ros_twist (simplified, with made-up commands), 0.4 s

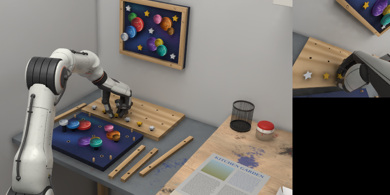R 720 208 44, -1 -1 -100, 89 -46 0, 16, tips 22 48 177, 33 85 178, 9 86 178, -14 57 94, -30 55 85. Base. Camera -470 -688 886, 75 47 -46, 55 -84 3

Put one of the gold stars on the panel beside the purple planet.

twist: {linear: {x: 0.000, y: 0.000, z: 0.000}, angular: {x: 0.00, y: 0.00, z: 0.00}}
gripper: {position: 0.000}
thumb: {thumb_x: 0.001, thumb_y: 0.016, thumb_z: -0.005}
index: {index_x: 0.000, index_y: -0.005, index_z: -0.002}
middle: {middle_x: 0.000, middle_y: -0.006, middle_z: -0.002}
ring: {ring_x: 0.000, ring_y: 0.000, ring_z: -0.006}
little: {little_x: -0.001, little_y: 0.000, little_z: -0.007}
cmd_vel: {linear: {x: 0.000, y: 0.000}, angular: {z: 0.000}}
